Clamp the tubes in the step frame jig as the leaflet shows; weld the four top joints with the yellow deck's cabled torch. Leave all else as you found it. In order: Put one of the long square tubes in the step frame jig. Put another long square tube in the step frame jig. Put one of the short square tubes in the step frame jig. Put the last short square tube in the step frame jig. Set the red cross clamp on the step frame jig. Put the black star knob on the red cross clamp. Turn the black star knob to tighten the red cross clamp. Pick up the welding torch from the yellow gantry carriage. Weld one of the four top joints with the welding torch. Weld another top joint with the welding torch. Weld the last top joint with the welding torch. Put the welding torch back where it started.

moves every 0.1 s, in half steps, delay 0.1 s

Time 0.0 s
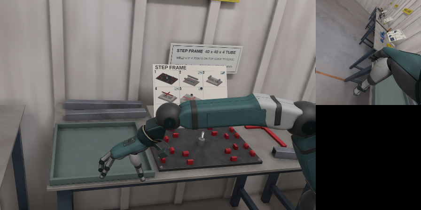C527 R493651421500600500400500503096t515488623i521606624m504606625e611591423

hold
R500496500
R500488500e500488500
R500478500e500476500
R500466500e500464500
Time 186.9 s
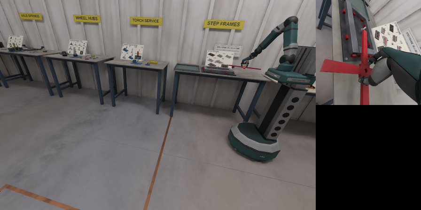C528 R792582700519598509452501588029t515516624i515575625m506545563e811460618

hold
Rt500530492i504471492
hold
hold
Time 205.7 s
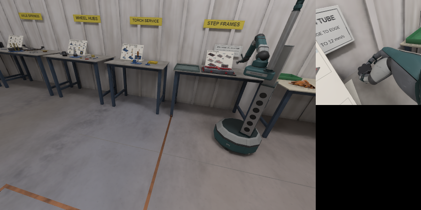C528 R822583793465549580592500540020t518522624i518571625m506545563e799493687

R422478424497492501500
R409484437499488502500
R400490448499486502500
R392494457498484499500
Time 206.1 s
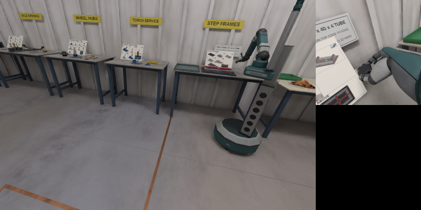C528 R807580781460550577589501546020t518522624i518571625m506545563e792482680

R390498461498482499500
R391498464499482502500
R390498465499480502500
R388498464498480499500
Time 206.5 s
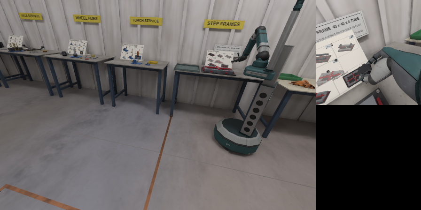C528 R785579773451550571582501557020t518522624i518571625m506545563e784477677

R388500464498478499500
R390498465499478502500
R390498465499478502500
R391498464499478502500
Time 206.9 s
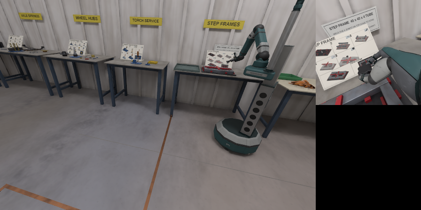C528 R760579764440551561572501570020t518522624i518571625m506545563e775475675

R389498463498478499500
R389500463498476499500
R393500465500478500500
R404506469499480502500
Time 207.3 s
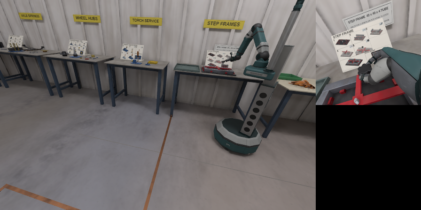C528 R739579756431552551560502580020t518522624i518571625m506545563e767473672

R420512474499482502500
R447528484
R473538490500494500500
R490528496
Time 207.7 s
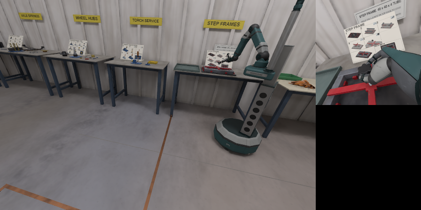C528 R730585753428552546555502584020t518522624i518571625m506545563e762477675

R497510498
hold
hold
R502504497
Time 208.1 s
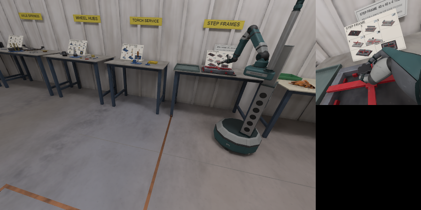C528 R729586753428552546554502584020t518522624i518571625m506545563e761478676

R504508490
R502510492
R500508496
R500504500
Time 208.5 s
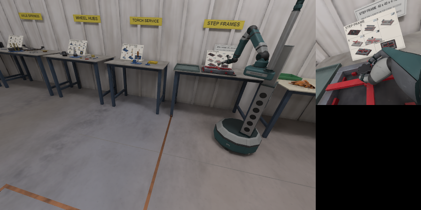C528 R730588751428552546554502584020t518522624i518571625m506545563e761479677

hold
hold
hold
R501502503
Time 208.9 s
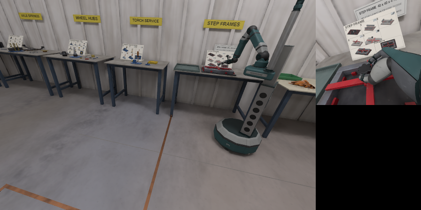C528 R730588751428552546554502584020t518522624i518571625m506545563e761479677

R501504503
R502508501
R503510499
R501512498
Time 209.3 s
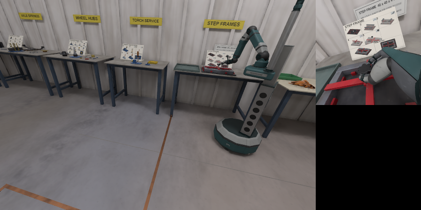C528 R730590752428552546555502584020t518522624i518571625m506545563e761480678

R500512500
R500512500
R500508500
R500504500
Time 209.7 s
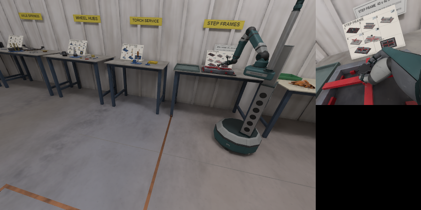C528 R730592752428552546555502584020t518522624i518570625m506545563e760482680

hold
Rt502528491
hold
B500500500
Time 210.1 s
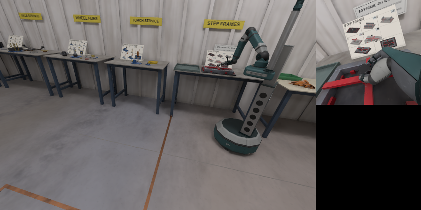C528 R730592752428552546554502584021t518522624i518570625m506545563e760482680

hold
hold
hold
R500500500t502518496i500482495
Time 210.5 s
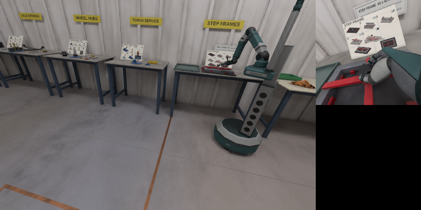C528 R730592752428552546554502584021t518522624i518570625m506545563e760482680

Rt500503500i500497500
Rt500498500i500502500
Rt501497500i501504500
Rt500493500i500508500m500500502
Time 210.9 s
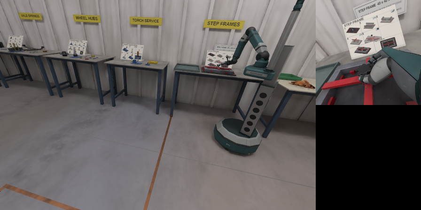C528 R730592752428552546555502584026t518518625i518574625m506545563e760482680

Rt498480499i499522500m500499506
Rt498478499i498522500m500498507
Rt498486499i498514499m500499507
Rt499495500m500500505
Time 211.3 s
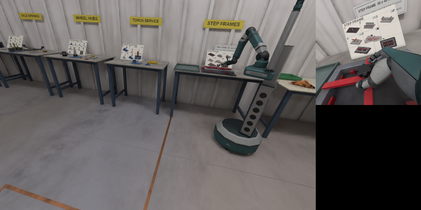C528 R730592752428552546555502584057t516497624i516596625m506543571e760482680

Ri499501500
Rm500501502
hold
hold
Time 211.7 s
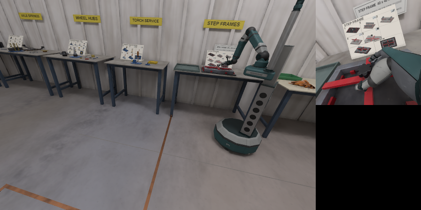C528 R730592752428552546555502584058t515497624i516597626m506544574e760482680

hold
R500500500498498496500
R498498499493496489500
R497496501489492484500
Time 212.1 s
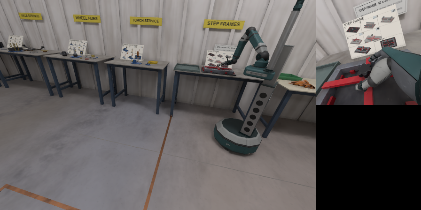C528 R730592752429555544553502585058t515497624i515596626m506544574e760481679

R497494501486490480500
R498496503488490478500
R498496503489488477500
R496496502489486477500
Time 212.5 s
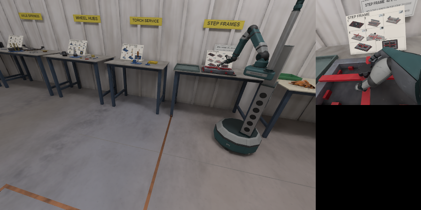C528 R730592752436569533547502588058t515497624i515596626m506544574e761476674

R496494502490486478500
R496496502490486478500
R496496502490484478500
R496496502490482478500
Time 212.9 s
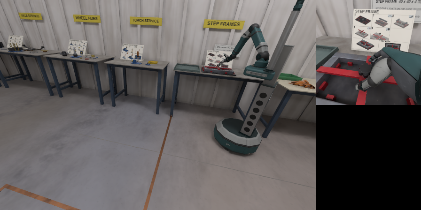C528 R729591752445581521537501593058t515497624i515596626m506544574e762474671

R496496502491480476500
R496496502493480477500
R495496504493478477500
R495496504494476475500
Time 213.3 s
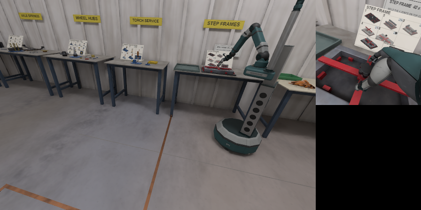C528 R729591752457590510524501597058t515497624i515596626m506544574e762473670

R493496503496474476500
R500498496497476477500
R518498483499480478500
R531498472502482482500
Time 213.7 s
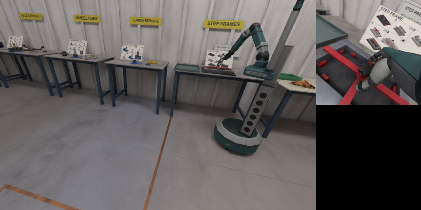C528 R731591750473596501505500600058t515497624i515596626m506544574e762472669

R534498464502482482500
R527498460502482482500
R514498457500480484500
R506498456500476484500
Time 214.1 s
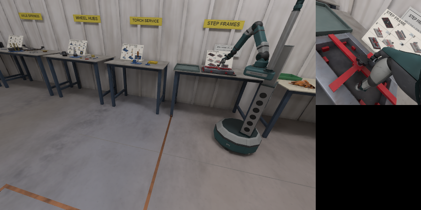C528 R737590742485599500491499600060t515497624i514599625m506544574e765468664

R499498464500474481500
R493500472502474482500i501497500
R488500481500474484500
R482500484499476486500
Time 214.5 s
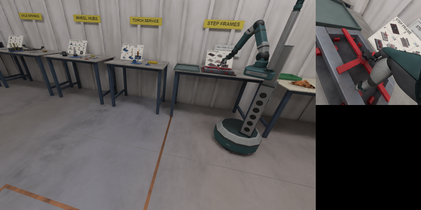C528 R737590737496600500475500597058t515497624i514596625m506544574e764466661

R474498489501482491500
R470500496499490497500i502500501
R469500505500494500500i502502500
R471500513i502504500
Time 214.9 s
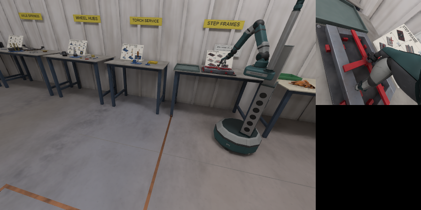C528 R732590735500600499466501594056t515497624i515592626m506544574e763467661

R474500519500498500500i501506499
R479500522500498500500i501508499
R485500528i500509499
R492500528i499510498
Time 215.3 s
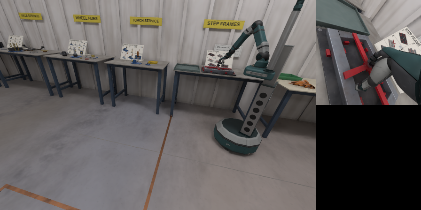C528 R727590739500600499464501593056t516497624i518592627m506544574e761468663

Ri498509498
Ri498506498
R503500502i497504499
hold
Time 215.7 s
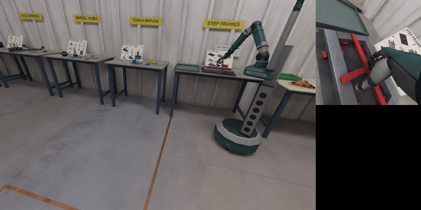C528 R727590741500600499464501593060t516497624i517600625m506544574e760469664

Ri497501499
R504500505i497500499
R508500514500504500500i497499499
R514500523i497499500
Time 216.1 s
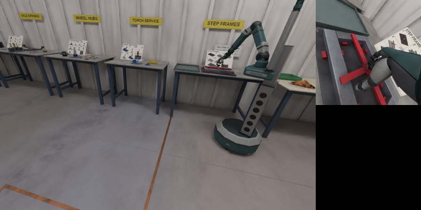C528 R727590742500600499465501594060t515497624i516599625m506544574e760469665

R520500524500506500500i497499500
R525500520500508500500i497498500
R529500513500508500500
R530500504500508500500i498496501
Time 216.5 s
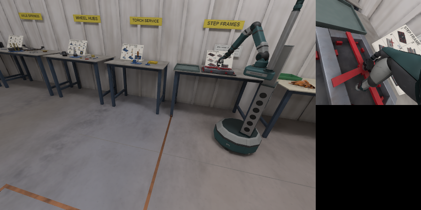C528 R731590746500600499469501595060t515497624i514600624m506544574e762470666

R531500495i499495501
R531500488500506500500i499494502
R528500482i500493502
R521500478500504500500i501492502
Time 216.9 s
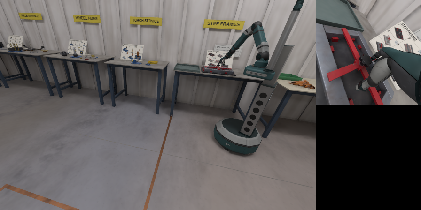C528 R736590745500600499472501596060t515497624i513599625m506544574e764469665

R515502472
R509502470500500500500i502493501
R500500469500498500500
R492500471498496499500i503496501
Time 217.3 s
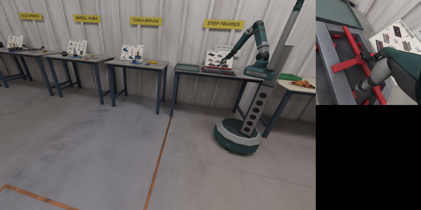C528 R738590738500600500472500596057t515497624i513593626m506544574e765467662

R483500478500494500500
R478502482500494500500i503499500
R474502489500494500500i502501500
R473500495498494499500i502503500
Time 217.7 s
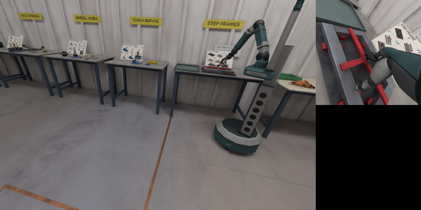C528 R735590735500600500469500595056t515497624i515591626m506544574e764466661

R470500503498494499500i501504500
R470500510500494500500i501504499
R475500518i500505499
R482500522i500507499
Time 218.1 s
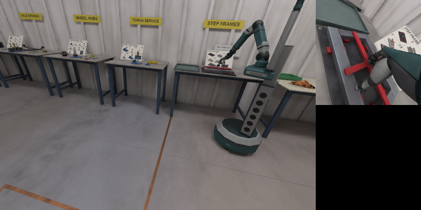C528 R729590737500600499465501594055t516497624i516591626m506544574e761467662

R486500527i499508499
R493500531i499510498
R503500533500502500500i498510497
R513500529500504500500i497508498
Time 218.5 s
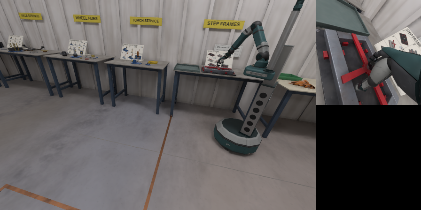C528 R727591742500600499465501594059t516497624i518597625m506544574e760469665

R520500524502506501500
R525500520502506501500i496502499
R527500514500506500500
R529500506500506500500i497498500
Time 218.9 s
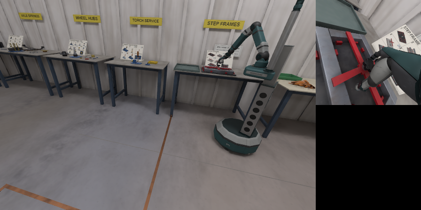C528 R731591746500600499469501595061t515497624i514603624m506544574e762470666

R530500497500506500500i498496501
R530500490500506500500i499494501
R525500482i500493502
R521500478500502500500i501493502
